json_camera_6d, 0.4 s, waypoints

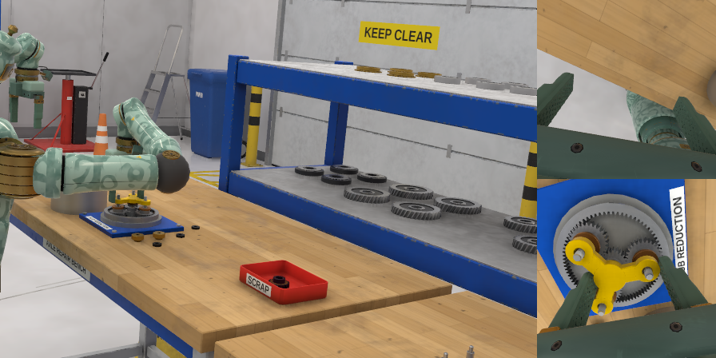R -362 45 1982, -9 98 19, -80 4 -59, 68. L -709 -168 2269, -9 98 20, 76 20 -62, 110. Base. Camera 537, 9 -98 -19
{"right": {"position": [-0.362, 0.045, 1.982], "rotation": [0.586, 0.210, -0.782, -0.805, 0.042, -0.592], "gripper": 0.068}, "left": {"position": [-0.709, -0.168, 2.269], "rotation": [0.639, -0.092, 0.763, 0.763, 0.196, -0.616], "gripper": 0.110}, "base": [0.000, 0.000, 0.000]}

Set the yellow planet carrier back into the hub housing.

{"right": {"position": [-0.363, 0.054, 1.984], "rotation": [0.588, 0.210, -0.781, -0.804, 0.045, -0.593], "gripper": 0.058}, "left": {"position": [-0.709, -0.168, 2.269], "rotation": [0.639, -0.092, 0.763, 0.763, 0.196, -0.616], "gripper": 0.110}, "base": [0.000, 0.000, 0.000]}
